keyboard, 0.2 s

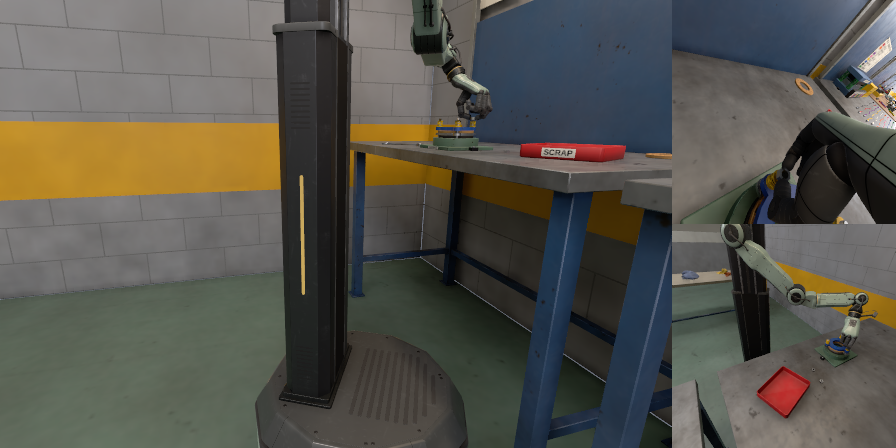R 501 -19 1419, -1 100 0, 75 0 -66, 5, tips 22 38 128, 24 71 131, 8 53 88, -13 49 78. Base. Camera 942, 0 26 97, 100 -1 0

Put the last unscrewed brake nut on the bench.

> d1 q14 x5 thumb -1 3 -1 index 0 -3 -1 middle 0 0 -2 ring 0 0 -2
